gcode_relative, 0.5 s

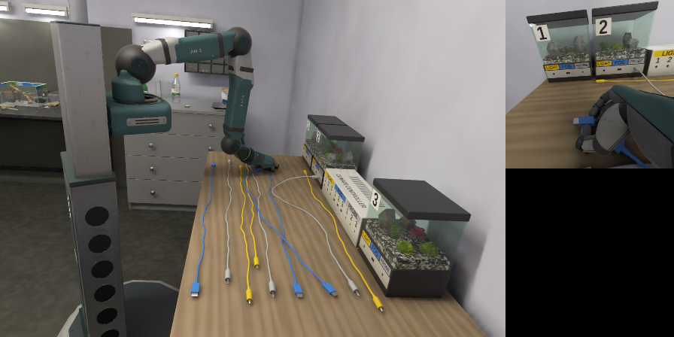R 581 6 -2, 52 49 -70, 69 -73 1, 11, tips 18 29 106, 17 65 108, 6 43 74. Base. Camera -203 -1050 491, 52 77 -35, 84 -53 8

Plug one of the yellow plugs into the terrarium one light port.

G91 G1 X0.0 Y0.0 Z0.0 A0.0 B0.0 C0.0 S0.0
M100 (thumb) 1.5 13.6 -6.0
M100 (index) 3.0 -15.3 -7.5
M100 (middle) 0.0 0.3 -2.5
